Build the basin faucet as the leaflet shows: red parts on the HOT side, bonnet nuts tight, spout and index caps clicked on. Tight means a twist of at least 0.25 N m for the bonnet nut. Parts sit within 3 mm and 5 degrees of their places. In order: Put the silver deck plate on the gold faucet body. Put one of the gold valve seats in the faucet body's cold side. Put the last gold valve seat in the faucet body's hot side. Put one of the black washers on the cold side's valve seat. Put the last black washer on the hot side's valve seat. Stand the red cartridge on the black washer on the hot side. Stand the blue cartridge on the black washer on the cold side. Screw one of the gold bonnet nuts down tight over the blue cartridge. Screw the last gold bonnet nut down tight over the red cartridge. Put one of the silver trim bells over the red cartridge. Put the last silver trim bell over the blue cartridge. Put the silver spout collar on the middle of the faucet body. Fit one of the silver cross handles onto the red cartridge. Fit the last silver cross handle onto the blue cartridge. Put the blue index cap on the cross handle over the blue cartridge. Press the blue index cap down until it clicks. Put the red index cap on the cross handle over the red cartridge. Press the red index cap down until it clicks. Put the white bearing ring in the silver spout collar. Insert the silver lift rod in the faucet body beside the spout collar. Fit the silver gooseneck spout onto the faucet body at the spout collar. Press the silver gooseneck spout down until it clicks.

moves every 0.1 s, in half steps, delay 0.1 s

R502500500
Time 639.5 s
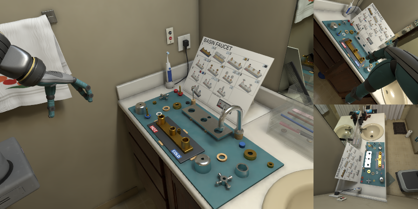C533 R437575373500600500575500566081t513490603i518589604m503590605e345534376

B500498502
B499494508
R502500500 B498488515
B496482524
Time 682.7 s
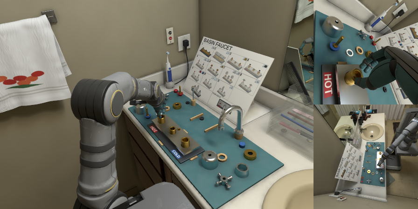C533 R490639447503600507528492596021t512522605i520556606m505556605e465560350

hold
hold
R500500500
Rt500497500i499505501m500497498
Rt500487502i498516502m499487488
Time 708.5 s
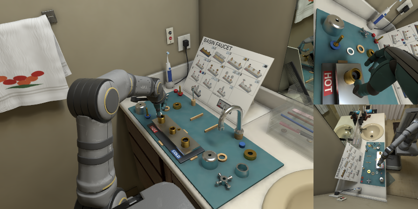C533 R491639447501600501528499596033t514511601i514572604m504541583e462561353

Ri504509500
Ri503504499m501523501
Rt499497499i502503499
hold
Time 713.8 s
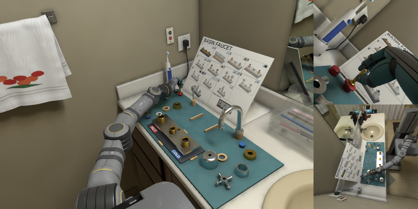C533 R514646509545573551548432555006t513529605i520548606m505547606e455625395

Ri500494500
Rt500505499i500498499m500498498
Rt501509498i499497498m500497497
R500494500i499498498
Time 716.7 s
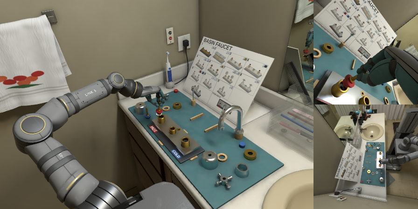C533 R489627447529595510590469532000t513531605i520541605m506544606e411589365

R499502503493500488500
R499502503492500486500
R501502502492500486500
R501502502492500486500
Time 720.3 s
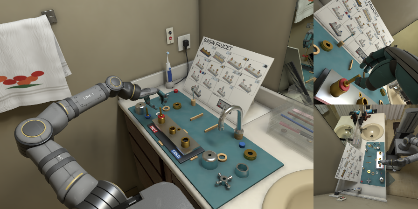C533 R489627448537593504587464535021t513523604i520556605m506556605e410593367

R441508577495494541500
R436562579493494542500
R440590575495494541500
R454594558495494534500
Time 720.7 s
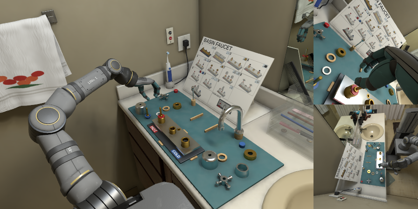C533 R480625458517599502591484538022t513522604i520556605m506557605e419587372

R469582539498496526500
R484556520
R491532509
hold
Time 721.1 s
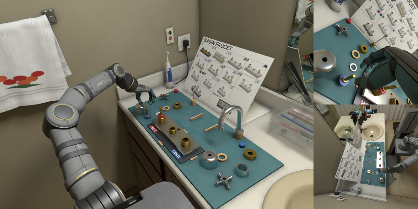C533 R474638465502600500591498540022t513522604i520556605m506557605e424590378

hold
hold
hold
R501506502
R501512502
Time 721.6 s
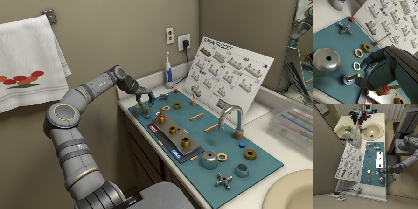C533 R473640466500600500591500541022t513522604i520556605m506557605e424591378

R501528502
R501538502
R500542500
R500536500
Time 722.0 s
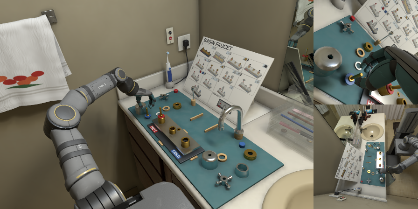C533 R473643466500600500591500541022t513522604i520556605m506557605e424592379

hold
hold
R502504499
hold
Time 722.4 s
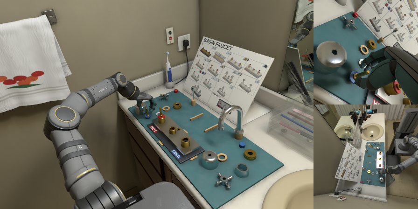C533 R473647466500600500591500541022t513522604i520556605m506557605e423593379

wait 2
Rt500502500i500498500m500498500
Rt500505500i500496500m500496500
Rm500496500
Rt500504500i500496500m500496500
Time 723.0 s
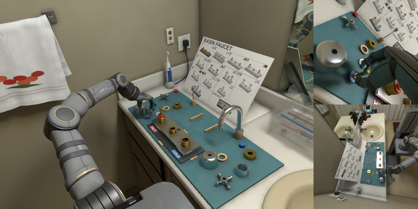C533 R474648466500600500591500541018t513524604i520555605m506555605e423593379

Rt500503500i500496500m500496500
Rt500503500i500496500m500496500
Rt500503500i500496500m500495500
Rt500504500i500495500m500495500
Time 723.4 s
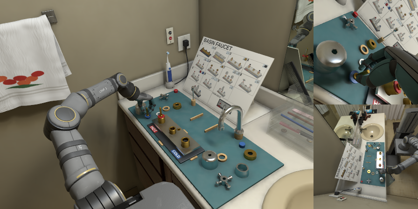C533 R474647466500600500591500541009t513529604i520550605m506550605e423593379

Ri500495500m500495500
Rt500504500i500495500m500495500
Rt500501500i499499500m500499500
Rt500506498i499499499m499498499
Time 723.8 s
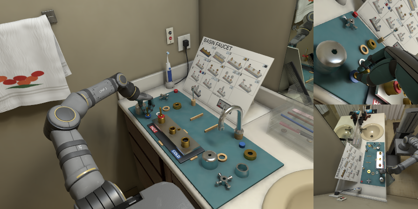C533 R474647466500600500591499541002t513531605i521545606m506545606e423593379

Rt501510496i499497498m499497497
Rt501511496i499496498m499496497
R499496498t501508497m500496498
R494480485t500505498i499496499m500497499
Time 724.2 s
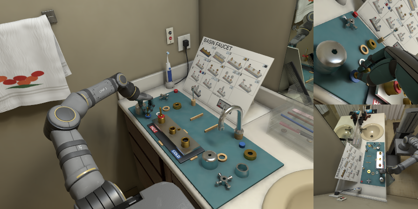C533 R474648466500600500591500541000t513534604i520545605m505544604e423593379

R490462464e478474467
R485452429e460454437
R487452394e451440413
R501458370t500507498e456432396
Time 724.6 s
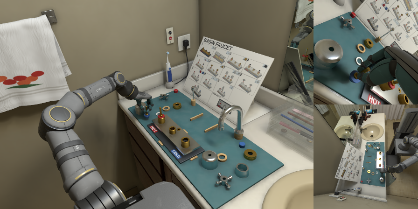C533 R472643462501600500591499541000t513533604i520545606m505544605e420590375

R523466361498500501500t501508498i499495498m500497499e470432393
R553472365t501509497m500496498e493434406
R577474376e511438422
R599476388i498495498e528442442
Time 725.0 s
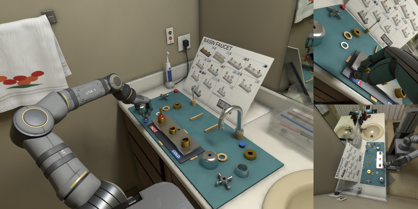C533 R476637439500600501591499541000t513534604i521545605m505544605e415577357

R612476400498500501500e541446458
R620476407e551450468
R622474410498500501500e557454474
R619476412
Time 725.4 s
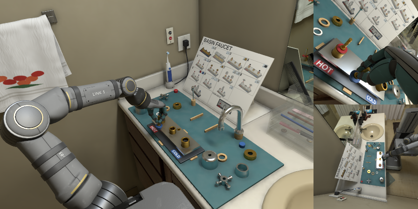C533 R490633426500600501591500541000t513534604i520546605m505543604e420571351

R610480412
R588496424
R560512439
R535516463
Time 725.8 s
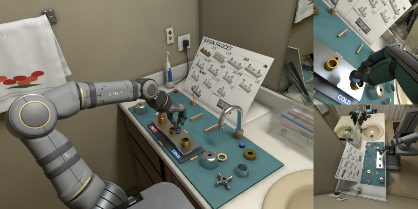C533 R507630412499600501591501541000t513534604i520546605m505543604e429564347

hold
Rt500505498i499495498m500498499
R502502499
R500500500
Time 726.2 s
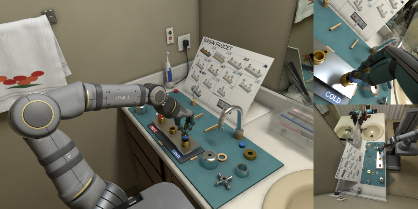C533 R512632408499600500591500541000t513534604i520546605m505543604e431563346

Ri499496499
hold
R498500501504500498500
R499502498508500494500
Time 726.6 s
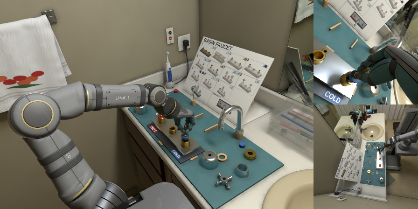C533 R512632407500600500591500541000t513533604i520545606m505543604e431563346

R498502496510500490500
R498502496512500489500
R496506497
R497508499506500494500
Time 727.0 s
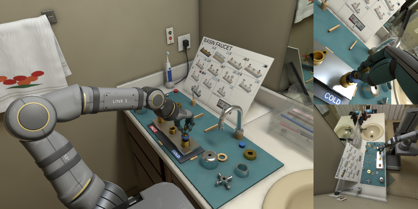C533 R511632407504600505591495541000t513533604i520545606m505543604e429564345

R500514500
R501514502
R500516500
R500516500
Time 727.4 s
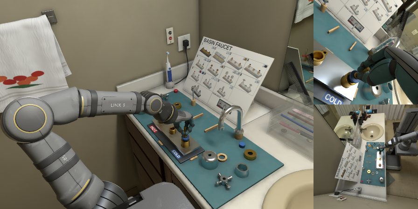C533 R511634407506600507591492541000t513533604i520545606m505543604e428564345

R500516500
hold
hold
hold
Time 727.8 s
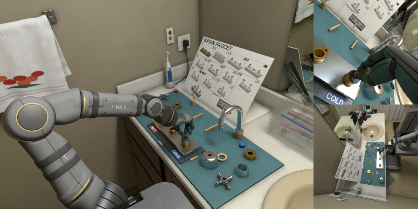C533 R511636407506600507591492541000t513533604i520545606m505543604e428564345

hold
hold
R501500502t500500499i499501499m500503500
Rt500494501i500506500m500509501
Rt500492501i501508500m500511501
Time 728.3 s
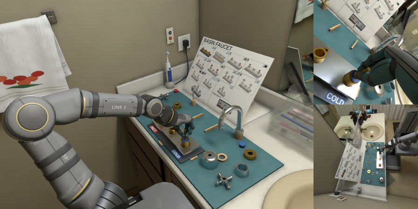C533 R511636407506600507591492541000t513533603i520546605m505544604e428564345

Rt500491501i500508500m500510501
Rt500495500i500504500m500504500
Rm500501500
hold
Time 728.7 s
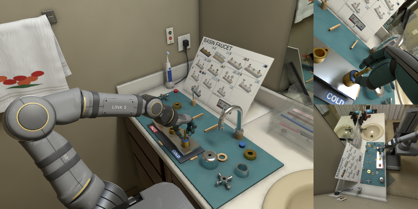C533 R511636407506600507591492541018t513524604i520554605m505555605e428564345

R500494500t500498500i500503500m500502500
R500474500t500492500i500508500m500508500
R500448500t500487500i500513500m500513500
R499422503t500484500i500515500m500515500
R503404501m500511500
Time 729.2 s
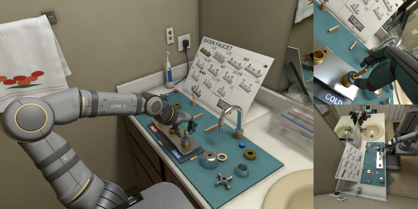C533 R511633407506600508591491541032t513518604i520562606m505562605e428564344

R517388498498498501500
R539382493
R571400485496498502500
R601430478496498505500
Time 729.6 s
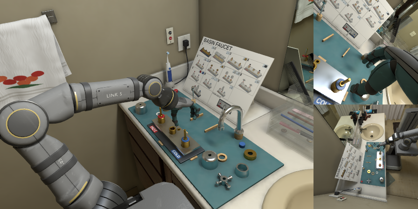C533 R513618407506600507591492541053t513506604i520572605m505572605e427564342

R624468473495496503500
R636498471495496503500
R638524470496496502500e654472466
R636540471496496502500
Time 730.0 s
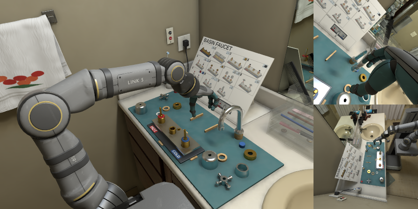C533 R530610403503600504590495543054t513506604i520572605m505573605e442559343

R630552472499494503500
R625564475498494501500
R615582477
R602604482496496502500
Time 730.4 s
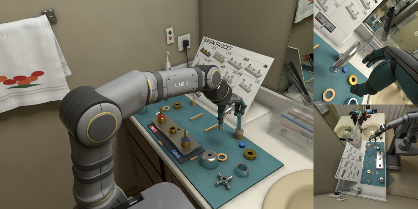C533 R550617398501600503589498545054t513506604i520572605m505573605e469558331

R581622486496496502500
R561628490496496502500
R537618494496496500500
R519598497
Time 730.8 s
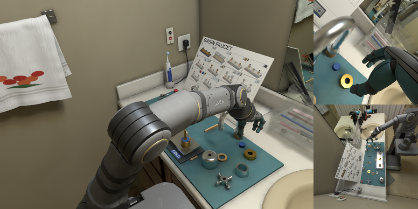C533 R564633395500600501588500547054t513506604i520572605m505573605e488565327

R506564499
R500536500
hold
hold
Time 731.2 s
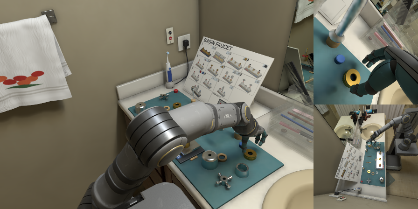C533 R567645395500600500588500548054t513506604i520572605m505573605e494569328

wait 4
R499498503
hold
hold
R499498503
hold
hold
R498514501500478500500e522518473
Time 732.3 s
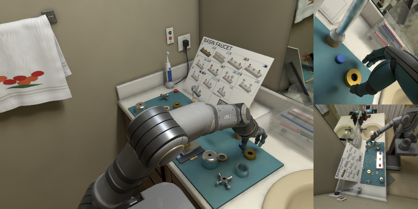C533 R567646395500600500588500548054t513506604i520572605m505573605e494569329

R498528501500458500500
R500542500500452500500
R500544500502460499500
R498534501502474499500
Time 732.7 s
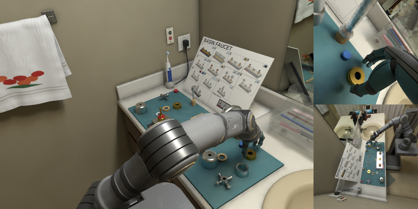C533 R567651395500600500576500565054t513506604i520572605m505573605e500574322

R498520501
hold
hold
hold
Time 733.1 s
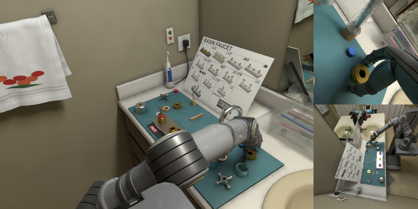C533 R567654395500600500572500570054t513506604i520572605m505573605e502576320

hold
Rt500506500i500495500m500495500
hold
Rt500506500m500495500
Rt500505500i500495500m500495500
Rt500504500i500495500m500495500
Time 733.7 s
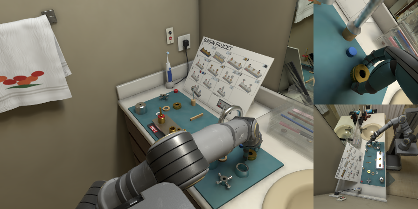C533 R567654395500600500572500570043t513512604i520567605m505567605e502576320

Rt500504500i500495500m500495500
Rt500499500i500494500m500495500
Rt500503500i499498500m500499500
Rt500510499i499496499m500497499
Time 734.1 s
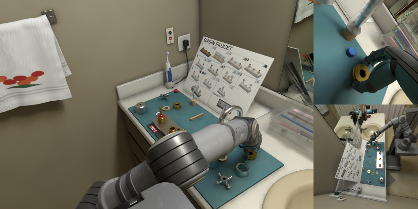C533 R567654395500600500572500570038t513513604i520563606m505563605e502576320

Rt501517497i499495498m500495498
Rt501517497i499493499m500494498e496494509
R498500501498500501500t501517497i499491499m500492498e491486521
Re483480532
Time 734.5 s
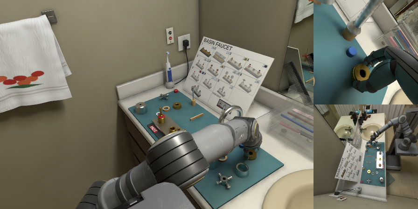C533 R567654394500600500572500569035t513515604i520563605m505563605e502576321

Re479476538
R498496501i499491498e478478535
R489478492500494500500e475478509
R477456483500486500500
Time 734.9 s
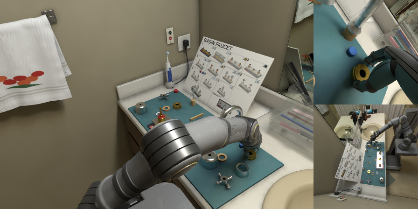C533 R567654394500600500572501570035t513515604i520563606m505562605e499573325

R453436464500472500500
R430426453500458500500e442468429
R409424453500446500500e432468427
R397424464500440500500e429470438
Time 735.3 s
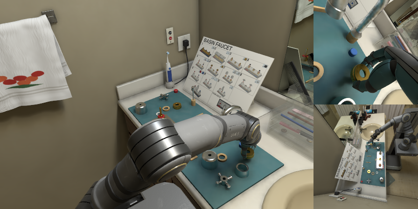C533 R560645389500600500561500579035t513515604i520562605m505562605e491568317

R393424487500434500500e438478451
R394424509500430500500e451484467
R398424529501428502500e467490486
R403426547501428502500e486494499
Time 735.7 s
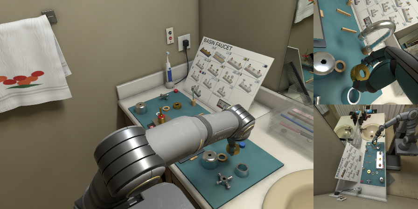C533 R546635386500600500536500593035t513515604i520562605m505562605e483565312

R406430561501428502500e501498511
R406434570501428502500
R405442578501430502500
R404454578500432500500
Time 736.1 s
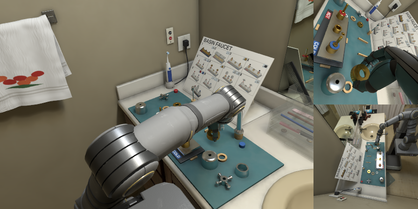C533 R532624394500600500499500600035t513515604i520562605m505562605e482564312

R402486572500436500500e533508532
R405524560500440500500e535510531
R427564541501452502500e536516526
R451592524501464502500e540520520
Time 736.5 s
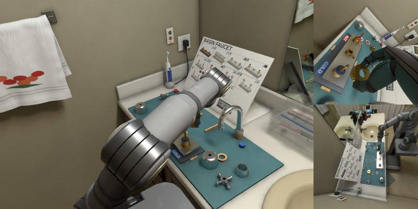C533 R517620405500600500465500594035t513515604i520562605m505562605e487566317

R476594510500478500500e535520515
R488584504e525514514
R496556502e513508511
R498530501
